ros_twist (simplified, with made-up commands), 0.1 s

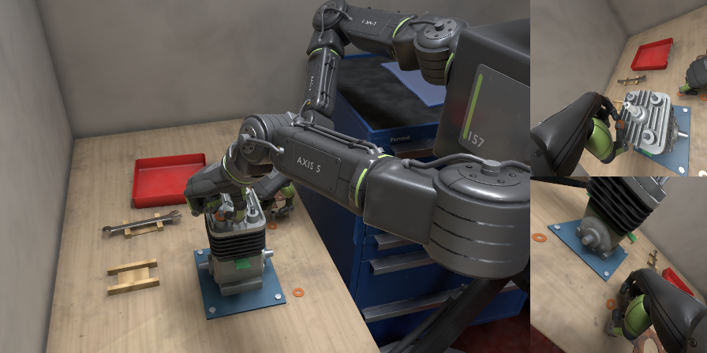R 349 -309 21, 0 0 -100, 100 4 0, 18, tips 17 24 106, 17 70 108, 6 44 74, -10 40 66, -22 39 60. L 505 -164 184, 0 0 -100, -60 80 0, 8, tips 18 -30 107, 19 -62 107, 6 -45 65, -10 -42 57, -22 -41 52. Base. Camera 666 440 706, -31 -76 -57, -93 38 0

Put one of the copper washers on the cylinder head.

right_twist: {linear: {x: 0.000, y: 0.000, z: 0.000}, angular: {x: 0.00, y: 0.00, z: 0.00}}
right_gripper: {position: 0.018}
right_thumb: {thumb_x: 0.000, thumb_y: 0.000, thumb_z: 0.000}
right_index: {index_x: 0.000, index_y: 0.000, index_z: 0.000}
right_middle: {middle_x: 0.000, middle_y: 0.000, middle_z: 0.000}
right_ring: {ring_x: 0.000, ring_y: 0.000, ring_z: 0.000}
right_little: {little_x: 0.000, little_y: 0.000, little_z: 0.000}
left_twist: {linear: {x: -0.002, y: -0.001, z: 0.007}, angular: {x: 0.00, y: 0.00, z: 0.00}}
left_gripper: {position: 0.013}
left_thumb: {thumb_x: -0.005, thumb_y: 0.026, thumb_z: 0.002}
left_index: {index_x: -0.005, index_y: -0.025, index_z: 0.000}
left_middle: {middle_x: 0.000, middle_y: 0.000, middle_z: 0.000}
left_ring: {ring_x: 0.000, ring_y: 0.000, ring_z: 0.000}
left_little: {little_x: 0.000, little_y: 0.000, little_z: 0.000}
cmd_vel: {linear: {x: 0.000, y: 0.000}, angular: {z: 0.00}}
